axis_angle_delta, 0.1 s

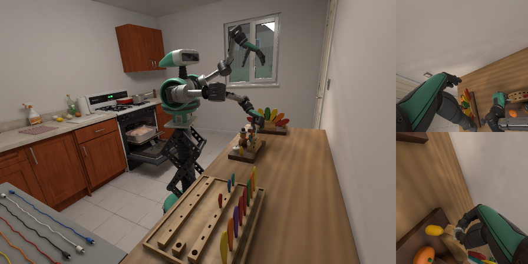R 521 -133 991, -10 -50 -86, 98 -18 -1, 0, tips 16 37 124, 23 53 125, 9 51 125, -10 43 56, -22 41 51. L 491 -40 1394, 0 0 -100, -100 0 0, 96, tips 15 12 123, 21 -106 124, 4 -106 125, -13 -107 122, -28 -104 102. Base. Camera 452 -1299 1402, -25 91 -33, 97 24 -8

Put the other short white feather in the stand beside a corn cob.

right position: -0.1 -0.4 -0.4; gripper: 0.0; thumb: 0.1 2.5 -1.0; index: -0.3 -1.1 -0.5; middle: -0.3 -1.1 -0.6; ring: 0.0 0.0 0.0; little: 0.0 0.0 0.0
left position: 0.0 0.0 0.0
base: 0.0 0.0 0.0
